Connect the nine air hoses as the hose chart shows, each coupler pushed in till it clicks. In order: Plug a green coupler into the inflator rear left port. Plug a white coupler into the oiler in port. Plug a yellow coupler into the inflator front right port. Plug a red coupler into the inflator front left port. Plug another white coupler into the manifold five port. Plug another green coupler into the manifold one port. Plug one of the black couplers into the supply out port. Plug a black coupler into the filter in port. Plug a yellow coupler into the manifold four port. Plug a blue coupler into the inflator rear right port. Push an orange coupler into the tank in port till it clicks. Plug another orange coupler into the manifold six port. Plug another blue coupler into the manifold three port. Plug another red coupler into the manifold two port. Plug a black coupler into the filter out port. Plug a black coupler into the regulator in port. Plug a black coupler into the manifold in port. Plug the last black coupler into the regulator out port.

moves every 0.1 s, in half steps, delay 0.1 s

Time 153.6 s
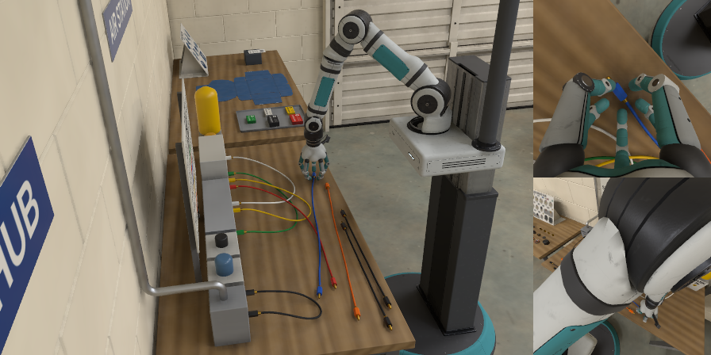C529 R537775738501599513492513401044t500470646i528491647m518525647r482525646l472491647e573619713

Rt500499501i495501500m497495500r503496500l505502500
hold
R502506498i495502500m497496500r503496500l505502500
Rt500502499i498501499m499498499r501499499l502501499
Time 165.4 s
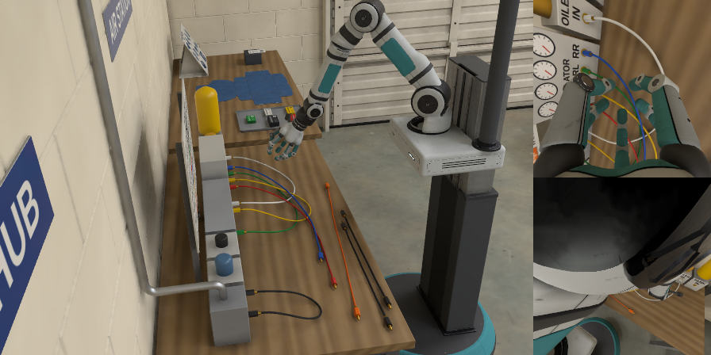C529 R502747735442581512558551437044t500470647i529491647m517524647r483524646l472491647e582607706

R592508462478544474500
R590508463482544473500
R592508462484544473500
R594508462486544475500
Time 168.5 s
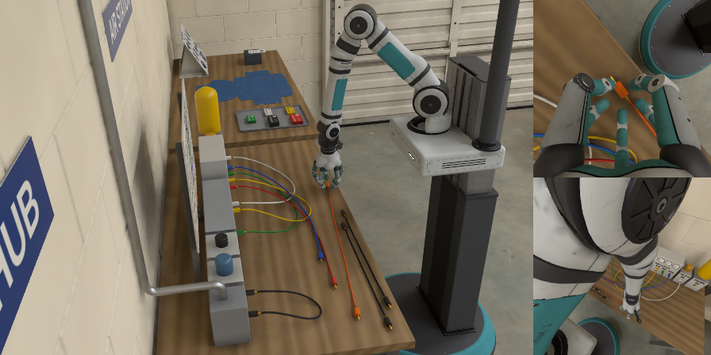C529 R549773715500599513503513401044t500470647i529491647m517524647r483524646l472491647e574612700

R502512500t500503500i498501500m499498500r501499500l502501500
R502506500t500501500i495502500m497495500r503496500l505502500
R502506500i495502500
Ri495502500m497496500r503496500l505502500
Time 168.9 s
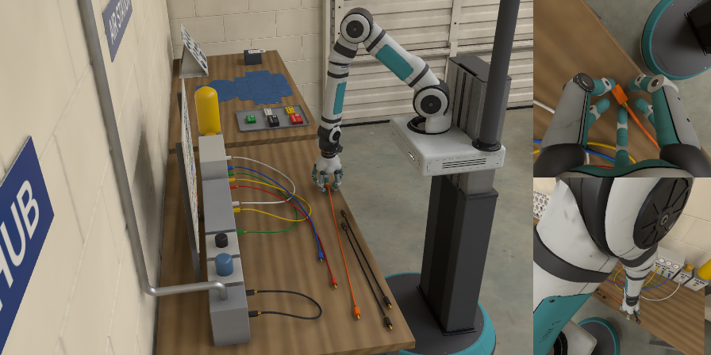C529 R549776715499599514503514401042t500469647i527491647m516523647r483523647l473491647e572615700

Rt500504499i497501499m498498499r501498499l502501499
Rt500507498i494502497m496495497r503495497l506502497
Rt500509496i492502495m495493495r505493495l508502495
Rt500509497i493502496
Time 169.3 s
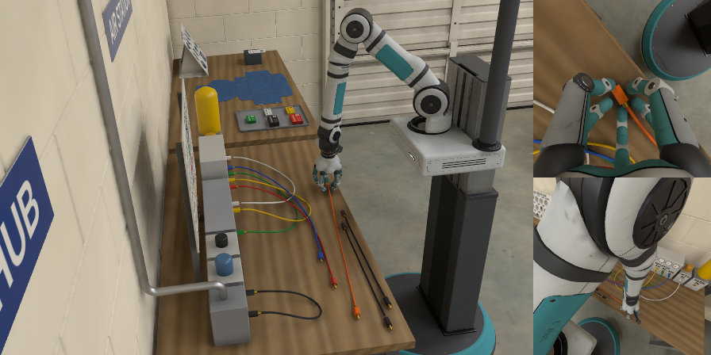C529 R549776715499599514503514401034t500470647i522493646m513518646r486519645l478493646e572615700

Rt500508498i495501498m497496498r503496498l505501498
Rr502498499
hold
R505502497506500499500i499501500m497496498r502497499l501501500
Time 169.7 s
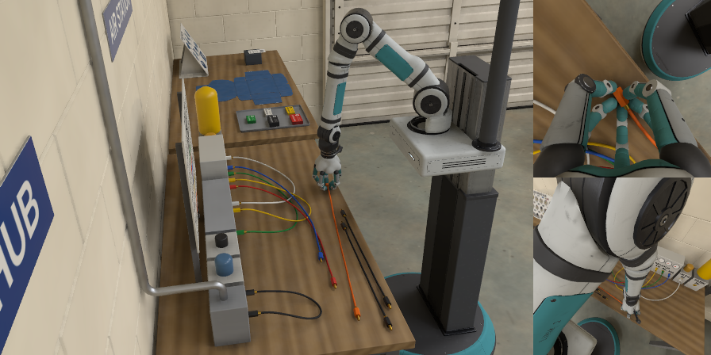C529 R549776715499599514503514401026t500473646i515495642m511515644r489515643l485495642e572615700

R505500495514500499500t500508497
R505498495518500500500i498501500m497495498r503496499l501501500
R503496497519500502500
R502494498521500501500
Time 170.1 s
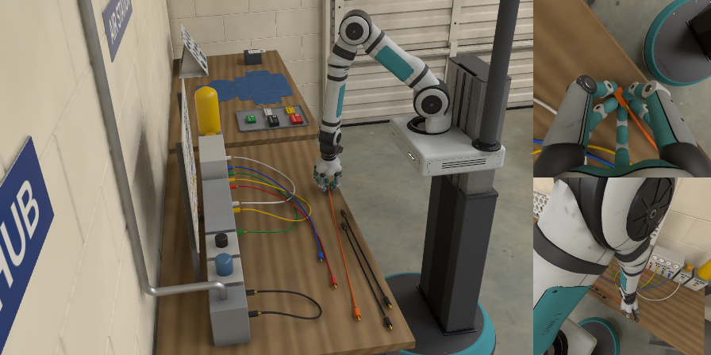C529 R549776715500597523503523403025t500475646i514496642m510515644r489515644l486496642e570615696

R501492496531500501500t500505498i498500499m496495497r503496498l502500500
R500492492543500500500i498501499r504497498
R500494490544500502500
R500496492535500502500t500503499
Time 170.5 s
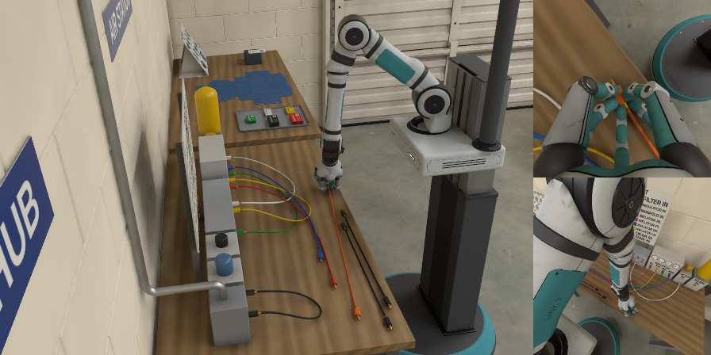C529 R549775715499590544503544410020t500479644i513496643m510513644r489513644l487496643e566618686

R503496497521500501500t500504499m496496498
R504498501508500500500r503497498l502501499
Ri498501499
Rt500505498m496495497r504496498
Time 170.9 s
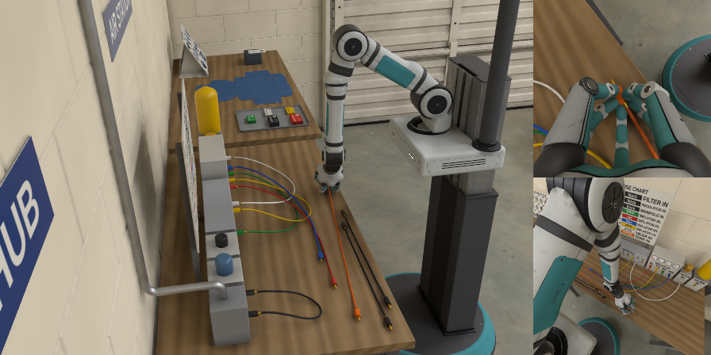C529 R549774714498581559502559419019t500479645i513496642m510513644r490513644l487496643e563622678

Ri497501499l503501499
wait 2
R500500502
hold
R502500502
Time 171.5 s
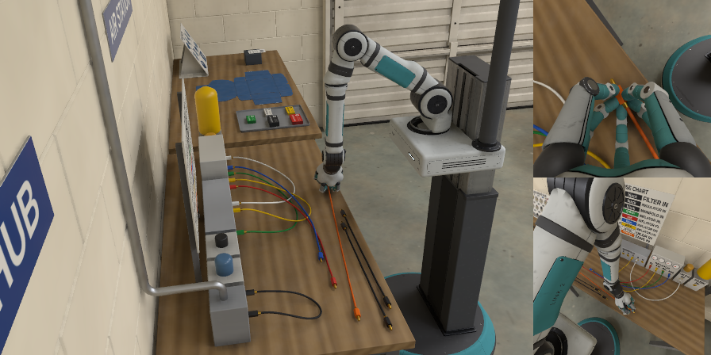C529 R549774714499581559502559419019t500480645i512496643m510512644r490513644l488496643e563622678

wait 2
R502496502t500508496i494502496m493492495r507493495l507502496
R500492502t500517491i482506488m486482486r514483486l518506488
R500482502t500526482i471509475m479473472r521473473l529509475
R500472502t500527481i470510474m479472471r521473472l530510474
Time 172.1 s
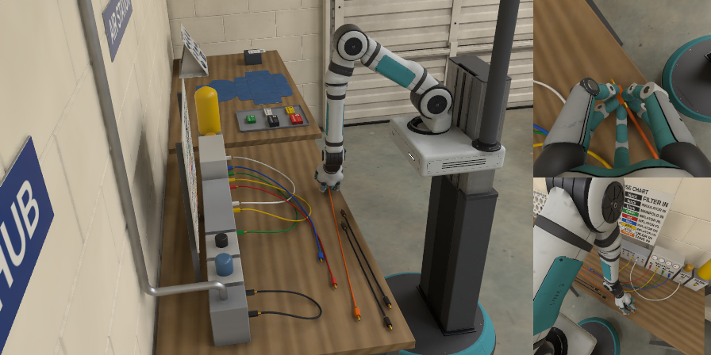C529 R549773714499581559502559419018t500480645i512496642m510512644r490512644l488496643e563622678

R499458506496496499500t500528481
R495446513490492500500m479473472
R477440532484488502500
R457444553480484503500
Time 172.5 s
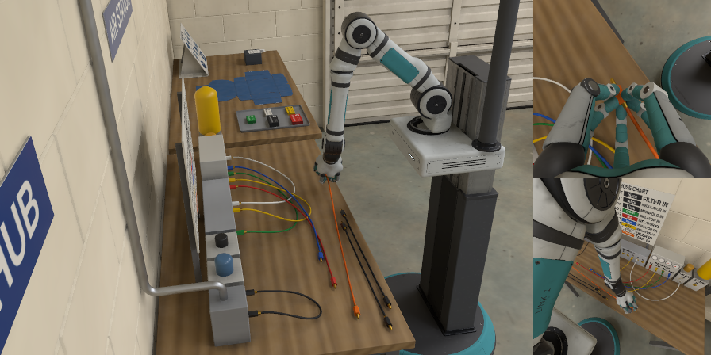C529 R548764715496583555506555417016t500480646i511496642m509510643r491510643l488496643e570613680

R439460576478478501500
R428480590478472501500
R422492596482466504500
R420496596487460507500
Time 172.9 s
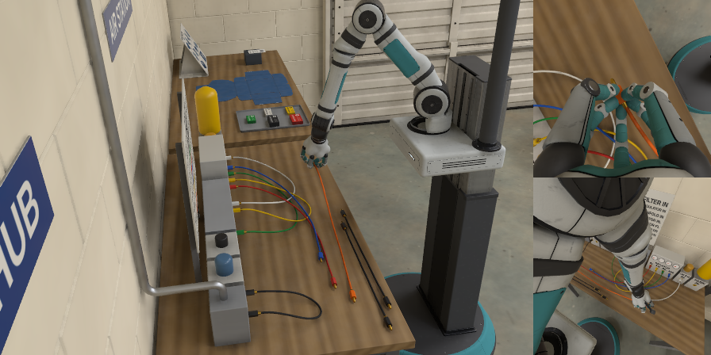C529 R534757732487591539520541411016t500480646i511496642m509510643r491510643l488496643e580606695

R421496594492456508500
R423496592496452511500
R431496582501454512500
R438496572503458512500
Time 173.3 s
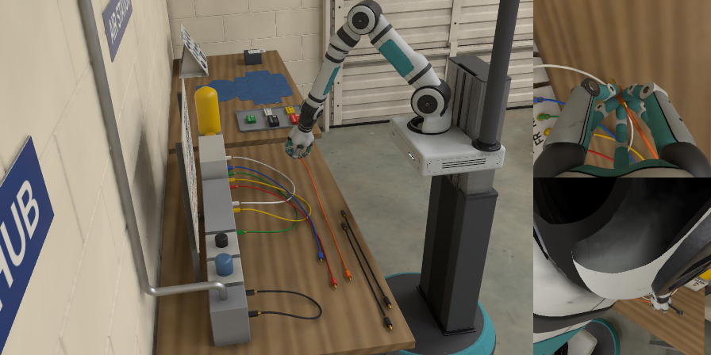C529 R516757751470591527546539420016t500480646i511496642m509510643r491510643l488496643e580610709

R445496564505462511500
R453496554507466511500
R458496549509470510500
R459496546511472512500
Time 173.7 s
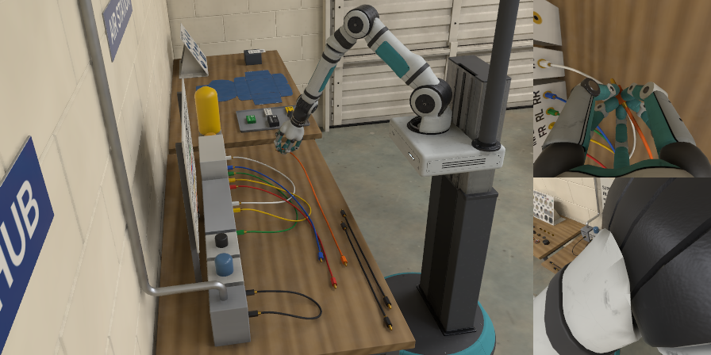C529 R505757764457588521563545436016t500480646i511496642m509510643r491510643l488496643e579616719

R453496554513468513500
R443496566518460516500
R438498572522454517500
R438500572525454519500
